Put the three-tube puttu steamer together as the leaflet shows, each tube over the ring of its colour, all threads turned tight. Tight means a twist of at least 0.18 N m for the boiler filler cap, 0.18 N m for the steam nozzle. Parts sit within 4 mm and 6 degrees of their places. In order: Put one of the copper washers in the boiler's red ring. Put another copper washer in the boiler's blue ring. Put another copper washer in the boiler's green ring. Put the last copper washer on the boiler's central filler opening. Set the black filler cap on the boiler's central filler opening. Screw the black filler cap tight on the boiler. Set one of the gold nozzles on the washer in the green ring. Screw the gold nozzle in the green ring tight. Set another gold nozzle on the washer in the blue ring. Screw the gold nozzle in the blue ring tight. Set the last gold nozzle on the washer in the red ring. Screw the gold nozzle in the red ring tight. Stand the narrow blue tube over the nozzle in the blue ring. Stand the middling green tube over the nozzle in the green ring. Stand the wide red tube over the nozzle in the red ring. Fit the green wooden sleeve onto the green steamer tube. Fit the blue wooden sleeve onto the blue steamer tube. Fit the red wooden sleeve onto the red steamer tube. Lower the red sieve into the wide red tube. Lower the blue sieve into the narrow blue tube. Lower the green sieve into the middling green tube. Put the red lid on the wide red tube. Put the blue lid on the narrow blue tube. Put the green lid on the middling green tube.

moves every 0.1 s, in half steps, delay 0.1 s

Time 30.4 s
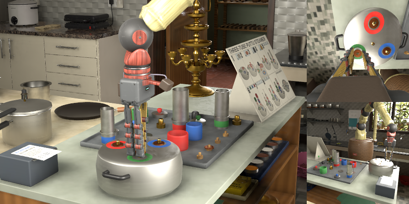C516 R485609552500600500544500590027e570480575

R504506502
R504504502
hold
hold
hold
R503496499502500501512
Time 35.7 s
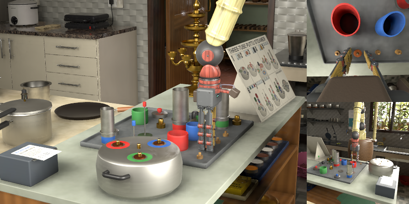C516 R537633626500600500544500590044e584472614

hold
hold
hold
hold
hold
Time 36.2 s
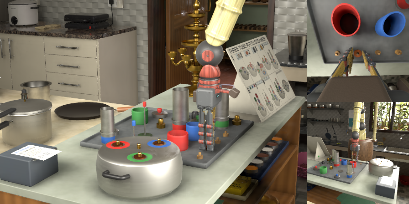C516 R537633626500600500544500590028e584472614

hold
hold
hold
hold
hold
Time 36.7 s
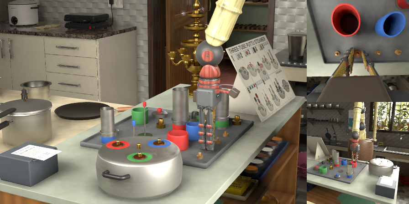C516 R537633626500600500544500590027e584472614

R504480502
R500460500
R490440489
R479430473
R463430455
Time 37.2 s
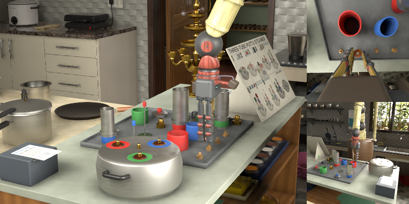C516 R535624624500600500544500590027e588468612

R447438442
R438450432
R435458430
R435464428
R435466428
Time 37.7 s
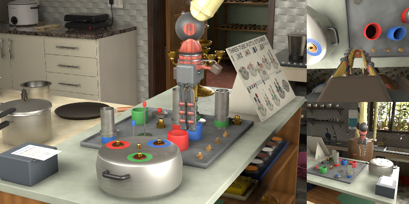C516 R520610607501600501544499590027e589463603

R436468426
R434470425
R432474425
R432478425
R434480425
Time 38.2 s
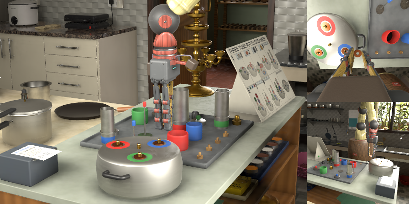C516 R501603587501600500544499590027e582467593

R435484428
R443494436
R453502447
R473512466
R487516485
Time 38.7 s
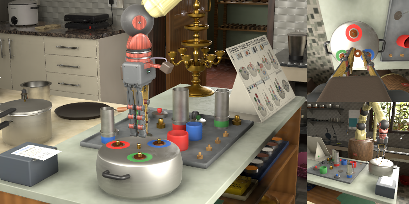C516 R485602569501600500544499590027e573475584

R499514497
R502504501
R504500500
R504498500
hold
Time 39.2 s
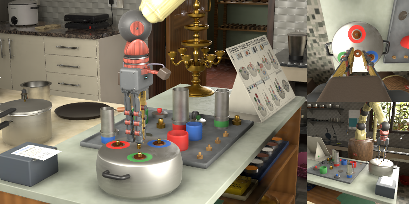C516 R484605568500600500544500590027e570478583

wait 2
R504498502
R503502499
R503506499
R503506499
R504506502
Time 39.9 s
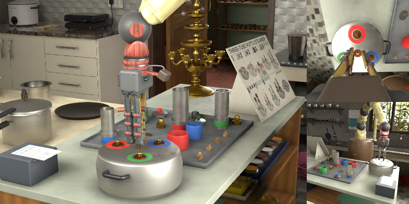C516 R484607568500600500544500590027e570478583

R504506502
R504506502
R502504501
R502504501
R504506500
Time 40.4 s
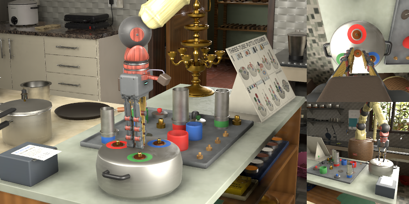C516 R484609568500600500544500590027e569480583

R504504500
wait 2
R504496502
hold
R504496502502502501512
hold
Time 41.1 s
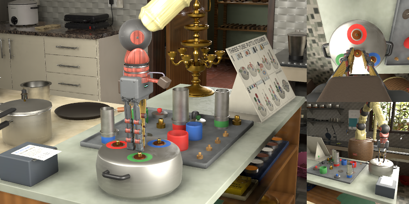C516 R484611568500600500544500590027e569480583

hold
hold
hold
hold
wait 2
R502478501
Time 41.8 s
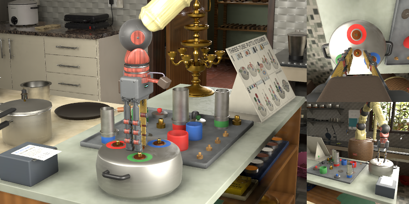C516 R484611568500600501545500589039e569480583

R504460506499502502503
R513450530499512502500
R526452560500522500500
R532458586500522500500
R535466600500518500500
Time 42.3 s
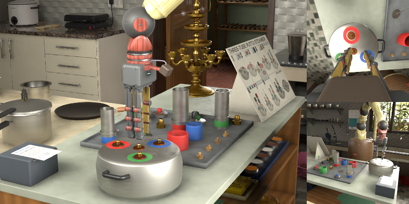C516 R487602574499600500552500585042e574474586

R539474606501516498500
R539476605501514498500
R539478605501512498500
R539478605500510500500
R541478607500508500500
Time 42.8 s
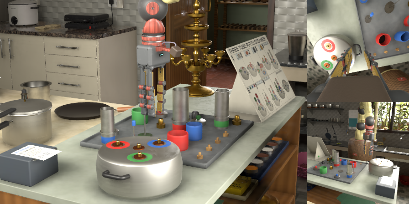C516 R496596602500600500564500577042e582466600

R541480607501508498500
R541482607503508499500
R541484605503508499500
R541484605501508498500
R539484606500510500500
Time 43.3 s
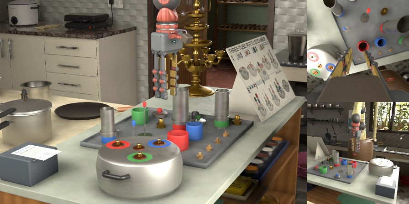C516 R506591631499600500570501572042e589461612

R539486606502510501500
R541490607503510499500
R541494607503510499500
R541498607503512499500
R541502607500514500500
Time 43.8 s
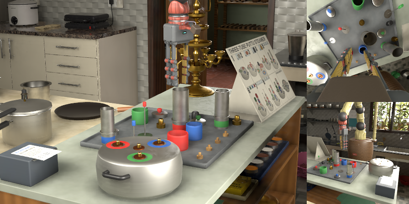C516 R516589660499600499576501565042e594460624

R539506606500514500500
R539514606503514499500
R540524603503516499500
R537536599502518501500
R536548592502520501500
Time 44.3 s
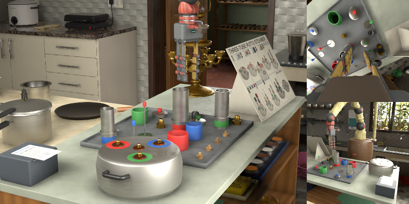C516 R526593688500600499584501554042e596465638

R530566581503520499500
R524582565503520499500
R517588542502520501500
R510582522502518501500
R506562507502512501500
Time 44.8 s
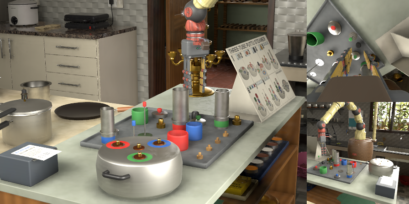C516 R532612708500600499593500538042e593477653

R503540499502506501500
R499520497
R500510496
hold
R501498498
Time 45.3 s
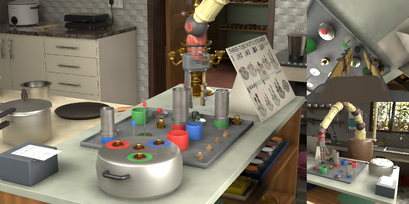C516 R533623710500600499595500532042e590483656

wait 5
R502498496
hold
hold
hold
R501508498
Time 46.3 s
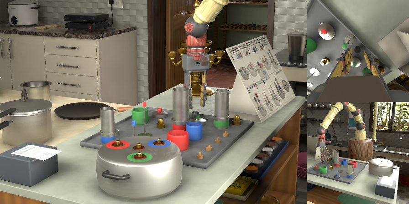C516 R533623709500600500595500532042e590483656

R501522498
R501534498
R500538500
R501534498
R501522498
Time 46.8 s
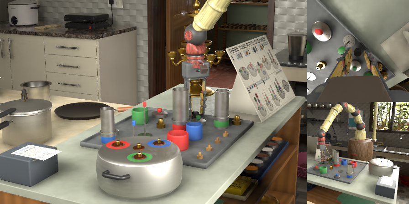C516 R533631709500600499595500532042e588488658

R503508497
R503500497
hold
R501496498502500501474
Re485504509
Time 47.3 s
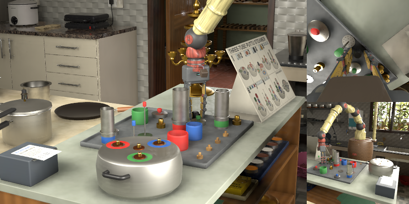C516 R533633709500600500595500532042e587490659

hold
hold
hold
R503496499
hold
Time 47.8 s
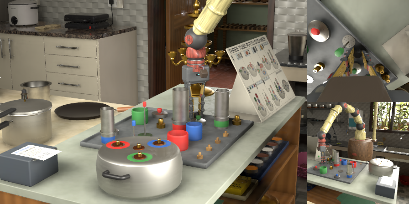C516 R532633709499600500595500532027e586489659

hold
hold
hold
hold
hold
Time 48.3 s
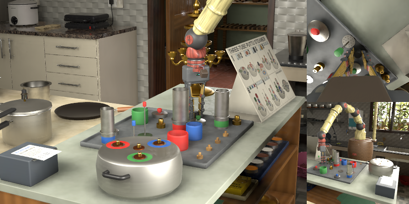C516 R533633709499600500595500532026e586489659

R501480498500496500500
R495460498499492497500
R480436491500484500500
R462426481500478500500
R441426470500476500500
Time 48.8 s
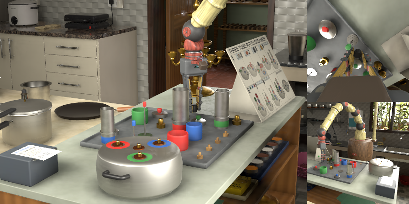C516 R530624708499600500592500540026e587485657

R425434461498476499500
R419444451498478499500
R419452445500480500500
R426456435500480500500
R434458425499480502500
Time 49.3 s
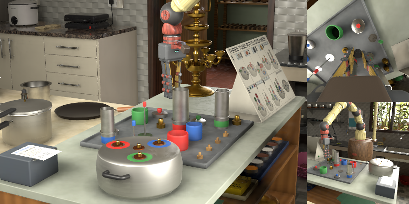C516 R509609696501600500581499558026e582481647

R445462415499482502500
R456468406499484502500
R464472402500484500500
R469476401500484500500
R472478398498486499500
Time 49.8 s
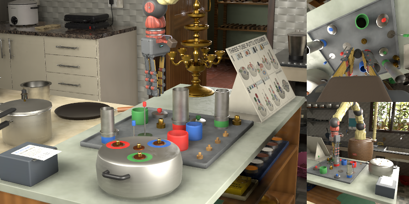C516 R496601671500600501571499571026e577477634

R477482398497488501500
R477484398497488501500
R479484397497488501500
R482486396498488499500
R483486394500488500500
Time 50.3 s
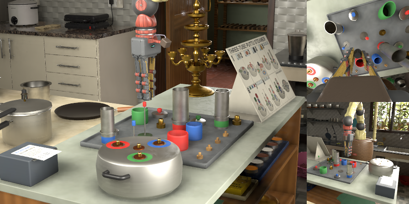C516 R489597643500600500562500579026e575473620

R485486393499488502500
R487488394499488502500
R489490395498488499500
R492492394498488499500
R493494392497486501500
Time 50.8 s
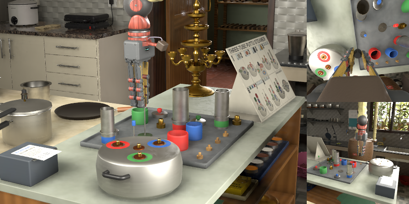C516 R485595614500600501552499585026e574472606

R497494392497486501500
R499496393500484500500
R499500393500482500500
R501508393497478501500
R503514399497476501500
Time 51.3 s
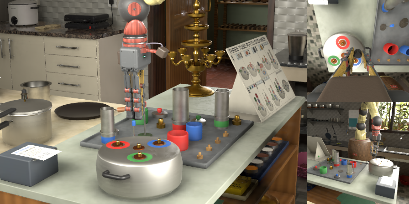C516 R483596585500600501539499592026e573472592

R506522417498474499500
R506526441498474499500
R505526469497480501500
R504516491499488502500
R504508500
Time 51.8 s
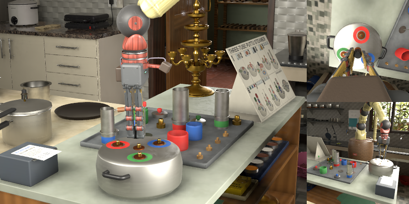C516 R484603568500600500519500598026e571476583

R504504500
R503502499
hold
hold
hold
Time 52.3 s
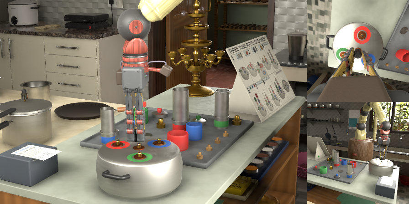C516 R484604568500600501518499598026e570477583

hold
hold
hold
R505494504
hold
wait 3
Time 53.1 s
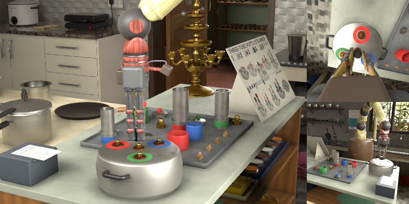C516 R484604568500600500518499598026e571477583

R504498500
R505502498
R508504497
R507506499
R504506500
R504506502
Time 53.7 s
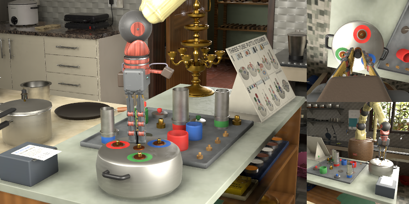C516 R485606568500600501518499598026e570477583

R504506502497498501500
R504506502
R504504500500500500500
R503502499
hold
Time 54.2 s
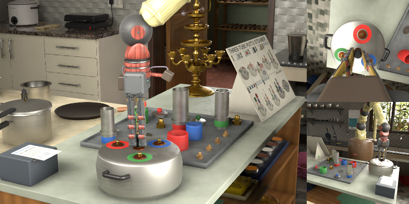C516 R485608568500600500517500599026e570478583

hold
R503502499500544500500
R503502499500590500500
R502502501502608501500
R502502501502608501500
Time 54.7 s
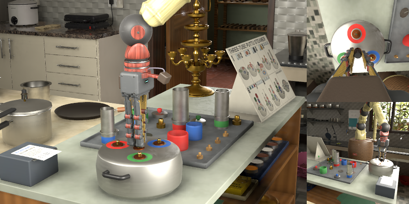C516 R485608568500600500555500583026e569479583

R502502501502608501500
R502502501500610500500
R502502501500610500500
R504502502502610501500
R504502502502610501500
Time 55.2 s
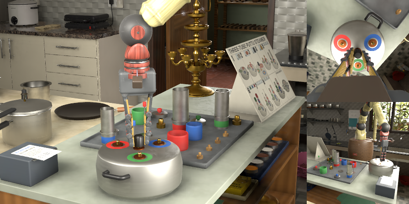C516 R485608568500600499600500499026e569479583

R504502502503610499500
R504502502502610501500
R504502502502606501500
R504502502500588500500
R504502502502564501510
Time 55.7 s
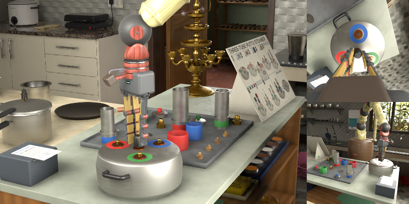C516 R484608568500600499555500417026e569479583

R504502502502534501508
hold
hold
R504498500500502500500
hold
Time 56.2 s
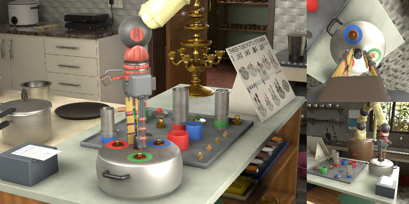C516 R484609568500600500536500407034e569479583

hold
hold
hold
R502496501500454500500
R502496501500408500500
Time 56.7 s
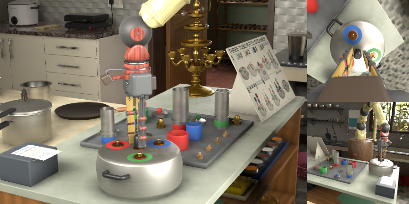C516 R485609568500600500539500408034e569479583

R502496501500392500500
R504496502498392499500
R504496502498390499500
R504496502497390501500
R502496501497390501500
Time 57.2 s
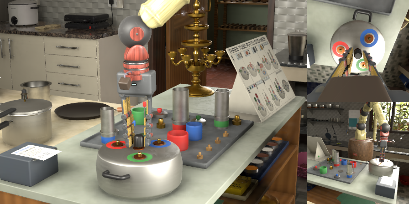C516 R484609568500600500598500483034e569479583

R502496501500390500500
R502496501500390500500
R504496500498390499500
R504496502498390499500
R504496502499390502500
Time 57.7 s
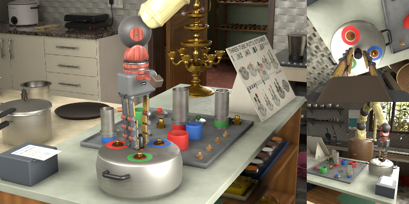C516 R484609568500600500566500575034e569479583

R502496501499390502500
R503496499498390499500
R503496499498390499500
R502496501500392500500
R504496502500392500500
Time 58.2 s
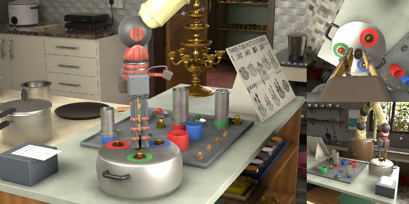C516 R484609568500600500471500596034e569479583

R504496502500390500500
R504496502498390499500
R504496502498390499500
R502496501497390501500
R503496499499390502500
